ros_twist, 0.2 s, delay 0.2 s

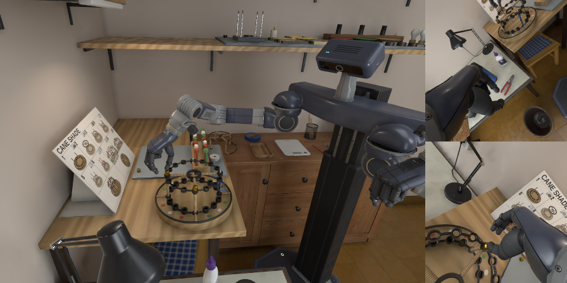R 648 -226 163, 0 0 -100, 100 -10 0, 23, tips 15 28 124, 23 66 126, 6 66 125, -10 40 66, -21 39 59. L 248 300 231, 0 -1 -100, -82 57 0, 7, tips 15 -31 125, 15 -62 125, 6 -44 74, -10 -41 66, -21 -39 59. Base. Camera 892 497 639, -48 -76 -44, -85 52 3

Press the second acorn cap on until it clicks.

right_twist: {linear: {x: 0.000, y: 0.000, z: 0.000}, angular: {x: 0.00, y: 0.00, z: 0.00}}
right_gripper: {position: 0.024}
right_thumb: {thumb_x: 0.004, thumb_y: -0.005, thumb_z: 0.001}
right_index: {index_x: 0.000, index_y: 0.000, index_z: 0.000}
right_middle: {middle_x: 0.000, middle_y: 0.000, middle_z: 0.000}
right_ring: {ring_x: 0.000, ring_y: 0.000, ring_z: 0.000}
right_little: {little_x: 0.000, little_y: 0.000, little_z: 0.000}
left_twist: {linear: {x: 0.000, y: 0.000, z: 0.000}, angular: {x: 0.00, y: 0.00, z: 0.00}}
left_gripper: {position: 0.007}
left_thumb: {thumb_x: 0.000, thumb_y: 0.000, thumb_z: 0.000}
left_index: {index_x: 0.000, index_y: 0.000, index_z: 0.000}
left_middle: {middle_x: 0.000, middle_y: 0.000, middle_z: 0.000}
left_ring: {ring_x: 0.000, ring_y: 0.000, ring_z: 0.000}
left_little: {little_x: 0.000, little_y: 0.000, little_z: 0.000}
cmd_vel: {linear: {x: 0.000, y: 0.000}, angular: {z: 0.00}}
